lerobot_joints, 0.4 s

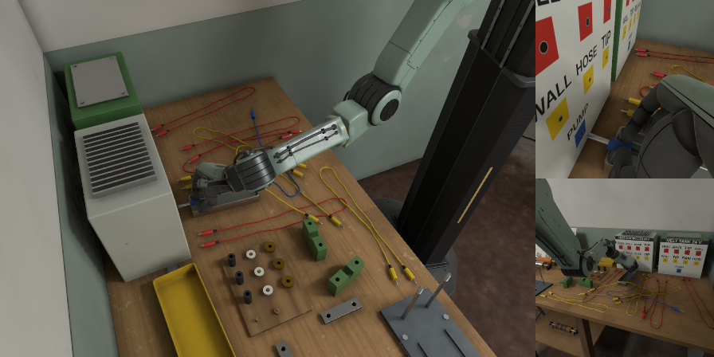R joints -26 29 61 -44 -78 119, 737 159 35, 45 9 -89, 20 -98 0, 1, tips 23 41 129, 24 68 132, 8 54 75, -14 51 67. Torso joints 730. Base. Camera 647 813 827, -10 -66 -74, -99 15 -1
{"j1.pos": -26.4, "j2.pos": 29.1, "j3.pos": 60.9, "j4.pos": -43.7, "j5.pos": -78.5, "j6.pos": 119.2, "grip.pos": 1, "thumb_x.pos": 23.1, "thumb_y.pos": 40.8, "thumb_z.pos": 129.3, "index_x.pos": 24.4, "index_y.pos": 68.1, "index_z.pos": 131.8, "middle_x.pos": 8.3, "middle_y.pos": 54.3, "middle_z.pos": 75.1, "ring_x.pos": -13.6, "ring_y.pos": 51.4, "ring_z.pos": 67.1, "t1.pos": 729.7, "forward.pos": 0.0, "left.pos": 0.0, "turn_left.pos": 0.0}

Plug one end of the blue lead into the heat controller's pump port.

{"j1.pos": -25.6, "j2.pos": 29.3, "j3.pos": 61.3, "j4.pos": -42.7, "j5.pos": -77.1, "j6.pos": 115.3, "grip.pos": 0, "thumb_x.pos": 24.5, "thumb_y.pos": 48.3, "thumb_z.pos": 126.1, "index_x.pos": 25.8, "index_y.pos": 60.9, "index_z.pos": 127.8, "middle_x.pos": 8.2, "middle_y.pos": 54.3, "middle_z.pos": 75.0, "ring_x.pos": -13.7, "ring_y.pos": 51.4, "ring_z.pos": 67.1, "t1.pos": 729.7, "forward.pos": 0.1, "left.pos": 0.0, "turn_left.pos": 0.0}
